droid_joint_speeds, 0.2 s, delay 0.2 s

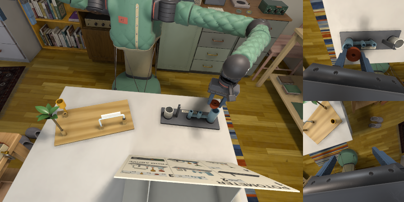R joints 128 55 -100 106 117 -105 53, 654 -312 402, 0 0 -100, 0 -100 0, 110. L joints 97 73 -89 104 94 -96 20, 707 512 148, 0 0 -100, -21 -98 0, 39. Torso joints 444. Camera 1210 258 713, -63 -4 -77, -14 99 6

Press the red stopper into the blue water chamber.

[0.00, 0.00, 0.00, -0.01, 0.00, 0.00, 0.00, 0.00, 0.00, 0.00, 0.00, -0.02, -0.03, -0.03, 0.01, 0.84, -0.003]
